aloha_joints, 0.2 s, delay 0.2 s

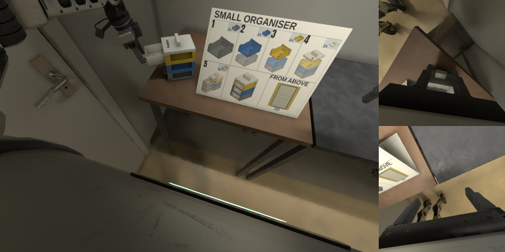R joints 109 69 -107 96 -85 88 39, 446 -389 1067, 5 -1 -100, -22 -98 0, 110. L joints 88 48 -102 56 -73 70 125, 569 369 964, 11 -19 -98, 87 49 0, 46. Torso joints 484. Base. Head 17 60. Camera 103 20 1340, 47 15 -87, 30 -96 0
[1.535, 0.832, -1.783, 0.981, -1.268, 1.230, 2.175, 0.42, 1.901, 1.212, -1.863, 1.679, -1.488, 1.537, 0.675, 1.00, 0.484, 0.000, 0.000, 0.000, 0.300, 1.051]

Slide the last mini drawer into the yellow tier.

[1.529, 0.743, -1.777, 0.925, -1.269, 1.230, 2.210, 0.42, 1.900, 1.212, -1.863, 1.679, -1.488, 1.537, 0.675, 1.00, 0.484, 0.000, 0.000, 0.000, 0.300, 1.051]
